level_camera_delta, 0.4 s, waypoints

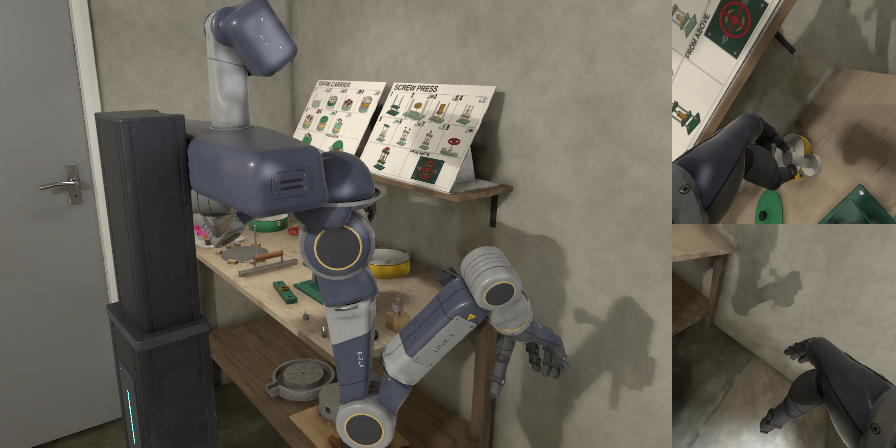R 291 493 789, 0 100 0, 80 0 60, 96, tips 15 -12 123, 21 106 124, 4 106 125, -13 107 122, -28 104 102. L 74 436 1521, 6 97 25, -92 15 -35, 11, tips 15 -27 125, 16 -61 125, 7 -45 63, -10 -43 56, -22 -42 51. Base. Camera 656, 0 28 96, 100 1 0

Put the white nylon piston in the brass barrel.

R500500500500500500500 L390475510500499501489t501487497i502512497m500500500r500500500l500500500 B500500500
